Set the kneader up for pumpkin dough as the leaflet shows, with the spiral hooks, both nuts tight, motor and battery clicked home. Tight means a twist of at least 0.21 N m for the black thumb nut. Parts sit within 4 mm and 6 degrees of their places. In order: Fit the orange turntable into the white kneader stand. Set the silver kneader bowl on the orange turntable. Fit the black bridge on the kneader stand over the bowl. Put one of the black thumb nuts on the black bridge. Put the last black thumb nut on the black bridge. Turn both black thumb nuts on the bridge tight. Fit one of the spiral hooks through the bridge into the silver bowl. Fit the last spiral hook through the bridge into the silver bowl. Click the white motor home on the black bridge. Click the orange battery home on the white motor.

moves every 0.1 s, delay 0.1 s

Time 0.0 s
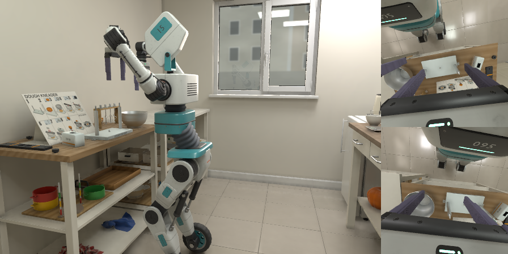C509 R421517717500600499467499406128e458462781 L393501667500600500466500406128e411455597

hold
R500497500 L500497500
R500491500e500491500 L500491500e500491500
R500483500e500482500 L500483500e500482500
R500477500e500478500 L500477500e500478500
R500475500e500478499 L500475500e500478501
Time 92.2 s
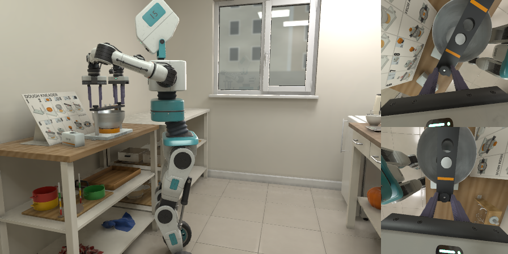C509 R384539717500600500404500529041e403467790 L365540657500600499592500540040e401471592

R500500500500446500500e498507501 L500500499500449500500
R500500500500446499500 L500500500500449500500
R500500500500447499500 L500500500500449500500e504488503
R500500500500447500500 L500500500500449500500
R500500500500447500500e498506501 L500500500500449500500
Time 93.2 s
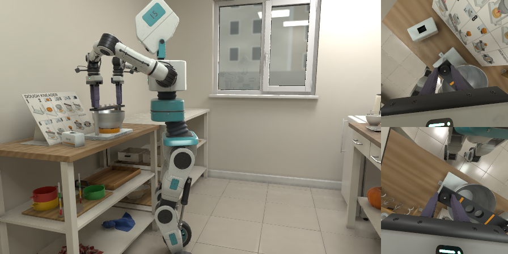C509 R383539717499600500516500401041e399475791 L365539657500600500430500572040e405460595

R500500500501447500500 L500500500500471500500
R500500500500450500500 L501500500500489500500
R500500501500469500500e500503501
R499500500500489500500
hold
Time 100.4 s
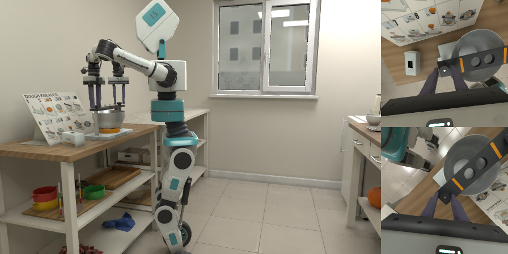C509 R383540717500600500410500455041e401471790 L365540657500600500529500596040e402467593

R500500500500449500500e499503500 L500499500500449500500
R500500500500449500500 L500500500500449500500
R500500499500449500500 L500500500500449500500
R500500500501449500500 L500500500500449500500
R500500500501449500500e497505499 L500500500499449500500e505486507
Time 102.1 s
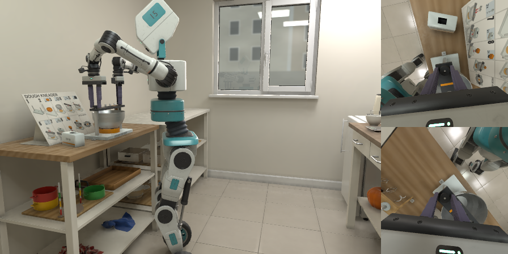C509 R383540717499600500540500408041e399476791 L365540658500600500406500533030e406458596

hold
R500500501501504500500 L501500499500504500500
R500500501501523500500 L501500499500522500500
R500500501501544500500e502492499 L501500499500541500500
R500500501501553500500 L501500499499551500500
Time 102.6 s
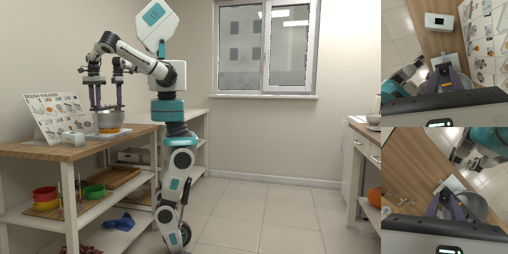C509 R384540717500600500527500404031e399476791 L365540658500600500411500546029e405459596

R500500501501555500500 L501500499499553500500
R500500502501556500500e502492499 L501500499500553500500
R500500502501556500500 L501500499499553500500
R500500502501555500500 L501500499499553500500
R500500502501555500500e503492499 L501500499499553500500e498508497
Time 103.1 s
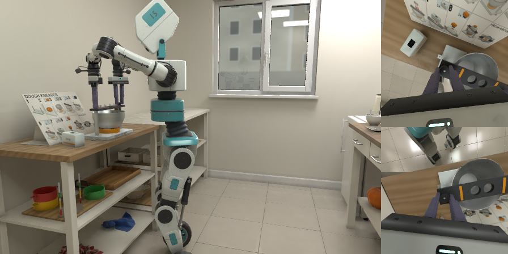C509 R384540717500600500432500427031e400472790 L365540658500600500488500599029e403465593

R500500502501556500500 L500500499499553500500
R500500502501556500500e504490499 L500500499500553500500
R500500502500556500500 L500500499500553500500
R500500502500555500500 L500500499500553500500
R501500502500555500500e504492499 L500500499500553500500
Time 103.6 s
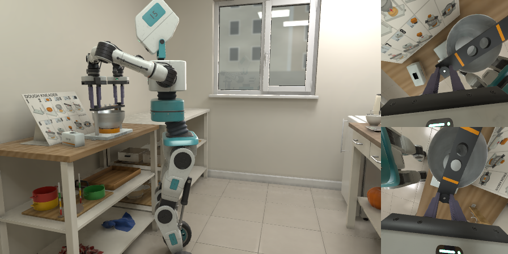C509 R383540717500600500402500521031e402468790 L365540658500600500576500565029e401470592

R501500502500556500500 L500500499500553500500
R501500502500556500500 L500500499500553500500
R501500502500555500500e505490498 L500500499500553500500e499505498
R501500502500555500500 L500500499500553500500
R501500501500554500500 L500500499500551500500
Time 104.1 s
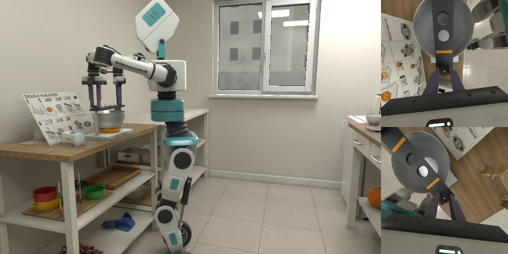C509 R383540717500600499468501595031e404463789 L365540658500600500596500472029e400475591

R501500501500544500500e505491498 L500500499500542500500
R501500501500534500500 L500500499500533500500
R501500501500530500500 L500500499500529500500
R501500501500529500500 L500500499500528500500
R501500501500529500500 L500500499500529500500
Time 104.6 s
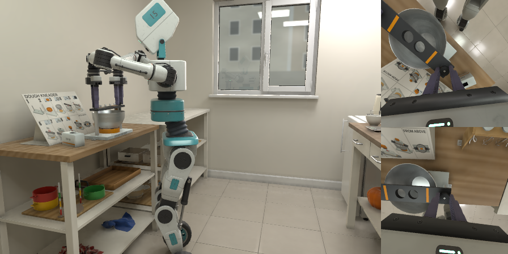C509 R383540717500600499542501591031e406459788 L365540658500600500552500414029e399478591

R501500501500528500500 L500500499500527500500
R501500501500519500500 L500500499500518500500
hold
hold
R500500501500503500510 L500500499500503500540
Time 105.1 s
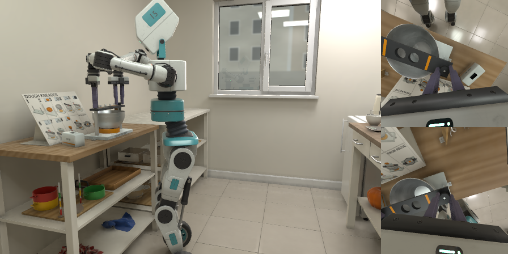C509 R383540717499600499570501571031e407458788 L365540658500600500520500402029e399479591

R500500501500502500509 L500500499500503500540
L500500499500502500540
L500500499500502500540
L500500500500502500540
L501500500500501500521
hold
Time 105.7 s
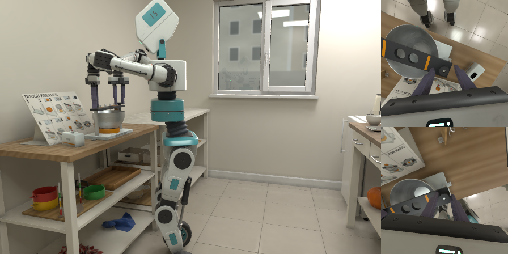C509 R383540717499600499571501570040e407458788 L364540657500600500519500402070e399480591

L500500500
R500498500 L500498501
R500490500e504494499 L500489501
R499482502e507492500 L499479499500498500500
R491478509500497500500 L497476493500490500500
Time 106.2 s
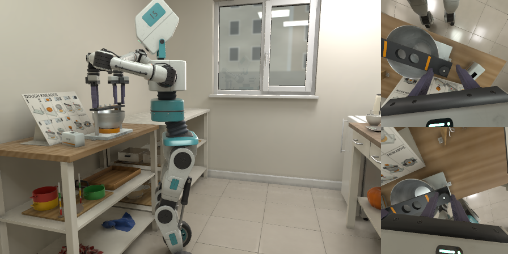C509 R383538717499600499572501570040e408457788 L365538657500600500518500402074e399479591

R481479519500494500500 L494479488500480500500
R470490530500491499500 L491488482500470500500e508489491
R461500537501488500500 L490498478500464500500
R458505541501487500500 L489506477500462500500
R457506542501487500500 L489511477500462500500
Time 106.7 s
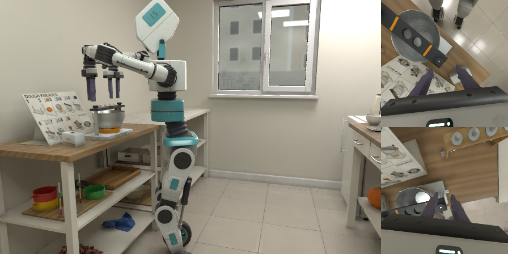C509 R371531730500600499562501579040e411461794 L361530650500600500557500418074e402473587

R457506542501486500500e498511505 L489517477500462500500
R457506541500486501500e497508502 L489520477500462500500
R459506540501487501500 L489521476500462500500
R462506537501488501500 L489521477500462500500
R469504528501491501500 L490522477500462500500
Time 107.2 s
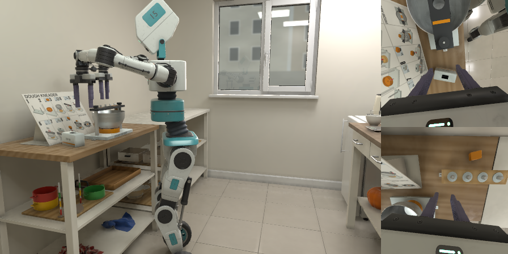C509 R348534752501600499540501592040e409468796 L355539637500600500597500477074e405477581

R479502519501494501500 L490522477500462500500
R490501509 L489521476500462500500e504505492
R496500502500499501500 L490521477500463500500
R499500500 L490520479500464500500
L491519480500467500500
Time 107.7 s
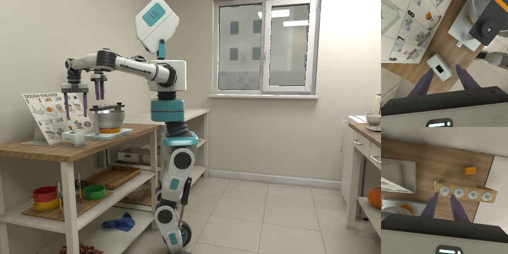C509 R339535762501600500531500595040e406470794 L349551624500600500588500547074e407481576

L493514484499475500500
L495509490499484500500
L497503496500492501500
hold
hold
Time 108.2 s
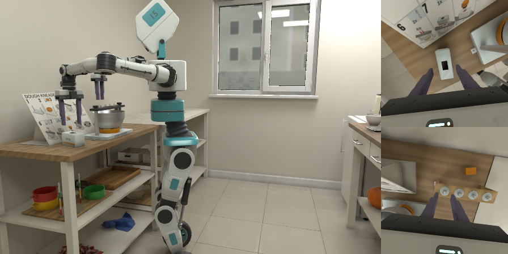C509 R339535762500600500531500595040e406470795 L346557617500600500562500579074e407484574

hold
hold
hold
R500500499
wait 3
R499509500
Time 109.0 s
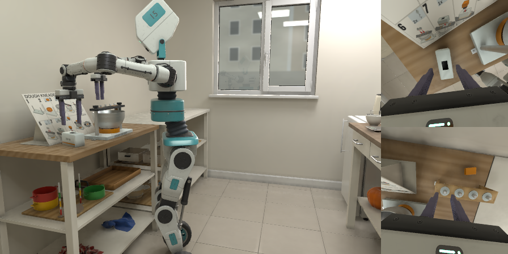C509 R339535761500600500531500595040e406470795 L346557617500600500562500578074e407484574

R498517501
R498522502
R499521501
R500519500
R500516500e499510503
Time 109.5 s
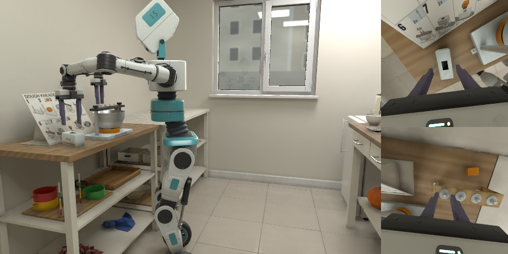C509 R338544762500600500531500595040e405473795 L346557617500600500562500578074e407484574

R500510500e499510503 L500501500
R500503500500499500500e500503501
R500499500e500499500 L500500500
hold
hold
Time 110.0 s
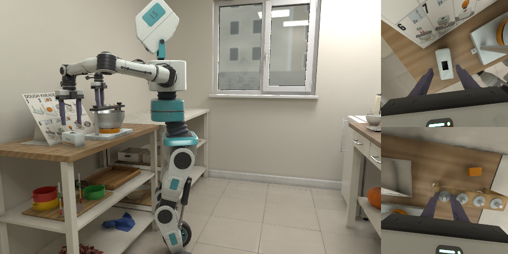C509 R338548762500600500530500595040e405476796 L346557617500600500562500578074e407484574

R500500500500500500460
R500500500
hold
hold
hold
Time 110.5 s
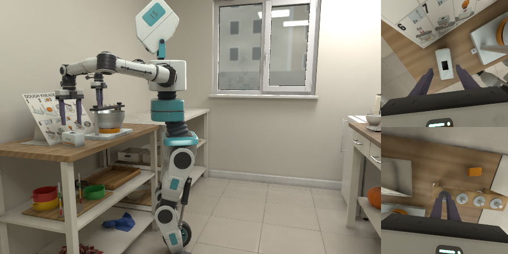C509 R338548762500600500530500595013e405476796 L346557617500600500562500578074e407484574

hold
R500498500
R500489500
R500477500
R500464500
R500455500
R500451499
